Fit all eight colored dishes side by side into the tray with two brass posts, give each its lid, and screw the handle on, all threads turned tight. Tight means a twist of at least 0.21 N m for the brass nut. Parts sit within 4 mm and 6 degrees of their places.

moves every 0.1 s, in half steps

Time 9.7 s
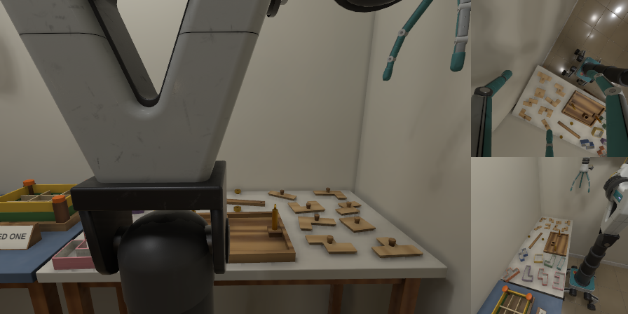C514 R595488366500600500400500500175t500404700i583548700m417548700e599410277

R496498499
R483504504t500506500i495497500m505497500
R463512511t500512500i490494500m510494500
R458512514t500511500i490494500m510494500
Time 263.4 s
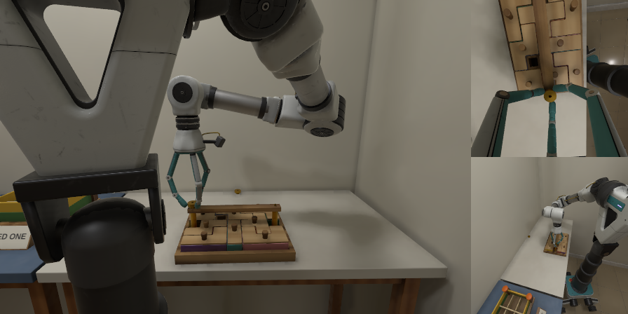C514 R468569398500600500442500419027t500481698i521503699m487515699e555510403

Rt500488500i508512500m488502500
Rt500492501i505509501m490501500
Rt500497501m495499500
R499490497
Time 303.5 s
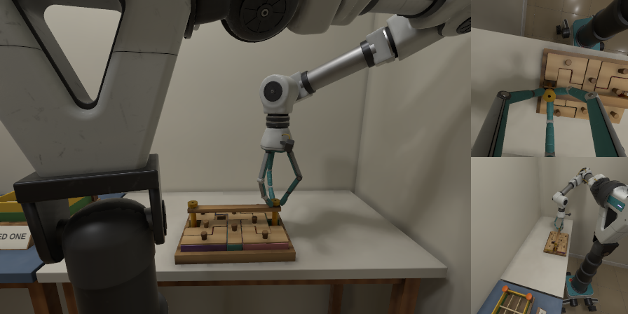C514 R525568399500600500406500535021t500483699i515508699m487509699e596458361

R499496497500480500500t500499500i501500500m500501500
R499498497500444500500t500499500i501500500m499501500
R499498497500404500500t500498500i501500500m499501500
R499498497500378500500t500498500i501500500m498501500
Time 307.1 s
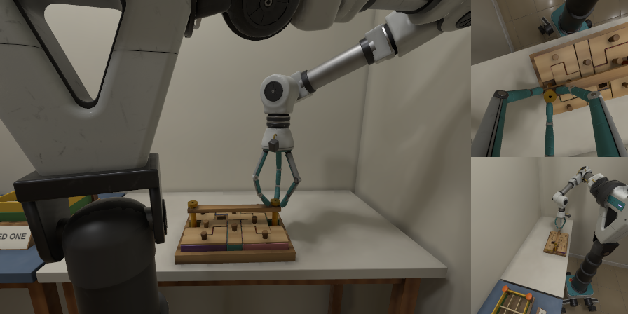C514 R525568398500600499431500572032t500478699i519511700m480511699e595456362

R498498499500520500500i496497500
R497498496500530500500t500505500i496497500m504498500
R497498496500562500500t500505500i500501500m504498500
R497498496501596498500t500499500m499500500
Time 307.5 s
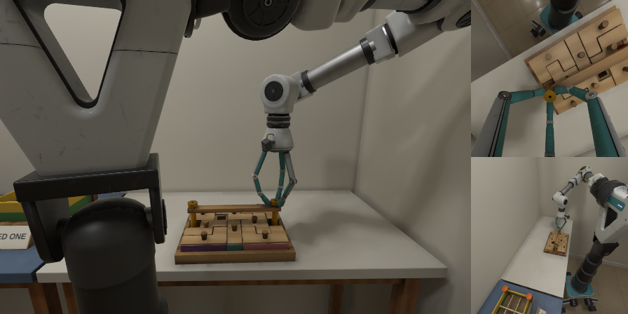C514 R525568398500600499454500589025t500483700i518510700m485510700e595455362

R498498499501620498500t500505498i489496497m507494497
R497498498500628500500t500510496i482490494m513490495
R497498498500630500500t500513495i481489493m516491494
R498498499500632500500t500511496i484492494m513494495e504500489
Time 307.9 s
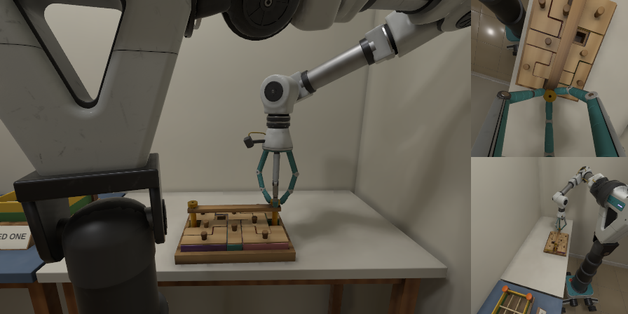C514 R525569398500600499531501595021t500484699i516509700m485508699e595456362

R498496499500632500500
R498496499500630500500t500511497
R498496499501630498500t500512497i483491494m514494496
R498498499501630498500t500514496i481490493m516493495
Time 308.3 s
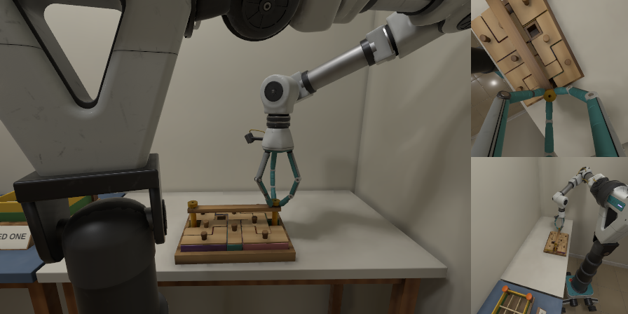C514 R525569398500600500586501552021t500483699i516508700m486507699e595456362

R498498499501632498500t500516495i479489492m518492494
R500498500500632500500i478489491m519491492
R500498500500632500500t500516494
R501498498500630500500
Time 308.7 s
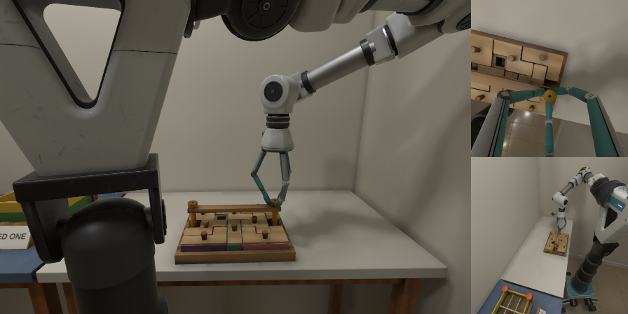C514 R525569398500600500593500463021t500484699i515509699m486507699e595457362

R501496498498630499500
R501496498498630499500
R501496498499632497500
R502498497501632498500e500502491
